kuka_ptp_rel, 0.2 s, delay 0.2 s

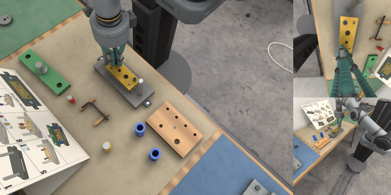R joints -26 130 65 18 -40 119 169, 78 -419 948, 0 0 -100, 72 -69 0, 11. Torso joints 717. Base. Camera 405 -645 1564, -24 31 -92, 71 70 5

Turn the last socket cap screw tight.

PTP_REL {A1 0.01, A2 -0.02, A3 0.00, A4 0.00, A5 -0.01, A6 0.00, A7 0.05}
GRIP(26.9)
